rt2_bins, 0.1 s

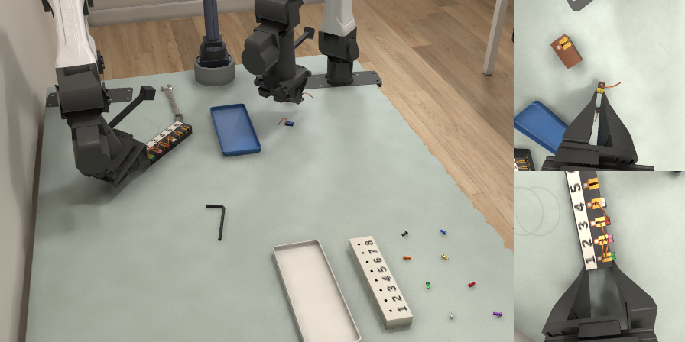R 365 -172 16, -31 25 -92, 62 79 1, 40. L 209 170 41, -10 9 -99, 68 73 -1, 9. Camera 1439 -38 731, -81 8 -58, 11 99 -2

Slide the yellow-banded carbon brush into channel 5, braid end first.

0 128 128 128 128 128 128 134 135 115 131 127 129 150 241
